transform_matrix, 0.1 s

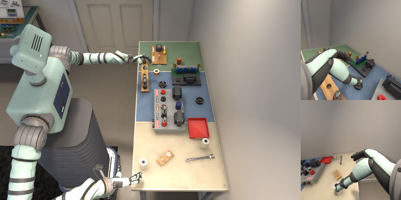R 409 -309 268, 28 77 -57, 94 -34 0, 81, tips 13 -10 103, 18 89 104, 3 90 105. L 484 440 196, 78 -36 -51, -42 -91 0, 56, tips 13 -5 104, 17 -74 106, 4 -74 105. Base. Camera 498 -658 1262, 0 60 -80, 100 0 0
right matrix: 0.197 0.940 0.277 0.409 0.538 -0.340 0.771 -0.309 0.820 -0.003 -0.573 0.268; gripper: 0.081; thumb: 0.013 -0.010 0.103; index: 0.018 0.089 0.104; middle: 0.003 0.090 0.105
left matrix: 0.467 -0.418 0.779 0.484 -0.213 -0.908 -0.360 0.440 0.858 0.002 -0.513 0.196; gripper: 0.056; thumb: 0.013 -0.005 0.104; index: 0.017 -0.074 0.106; middle: 0.004 -0.074 0.105
base: 0.000 0.000 0.000

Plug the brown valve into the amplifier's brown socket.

right matrix: 0.197 0.940 0.277 0.409 0.539 -0.340 0.771 -0.309 0.819 -0.002 -0.573 0.268
left matrix: 0.488 -0.292 0.822 0.468 -0.149 -0.956 -0.252 0.490 0.860 0.000 -0.510 0.186; gripper: 0.057; thumb: 0.014 -0.004 0.104; middle: 0.003 -0.074 0.105
